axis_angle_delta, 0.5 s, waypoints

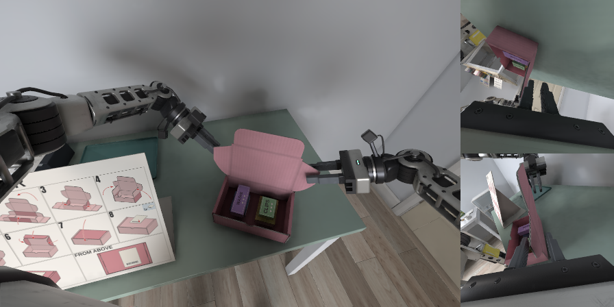R 460 -128 142, -1 92 -39, 98 -7 -20, 34. L 505 148 135, -18 -77 -62, 98 -7 -20, 15. Base. Head 12 50. Camera 116 16 590, 63 13 -77, 21 -98 0

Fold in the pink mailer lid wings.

right position: 0.2 4.6 -0.5; rotation: 0.99 -0.07 -0.11 1.6; gripper: 3.1
left position: 0.0 -0.9 -0.2; rotation: -0.75 0.56 0.35 1.1
base: 0.0 0.0 0.0
head: 0.1 0.0
